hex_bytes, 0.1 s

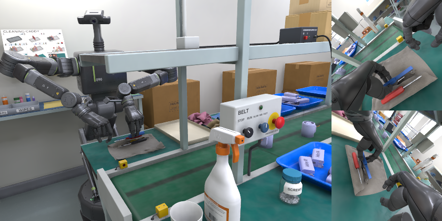R -296 388 951, 9 100 -2, 97 -9 -23, 24, tips 15 27 125, 24 66 126, 6 66 125, -10 41 66, -22 39 59. L -179 406 1054, 1 100 0, -54 0 84, 11, tips 16 -33 124, 24 -59 125, 6 -59 125, -10 -43 55, -22 -42 51. Base. Camera 461, -1 27 96, 100 5 0

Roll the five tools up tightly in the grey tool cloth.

80E8047F7800800800C0F8008008008008008008008008008008008008008008007F27FE803800800800FFF800800800800800800800800800800800800800800800800800800
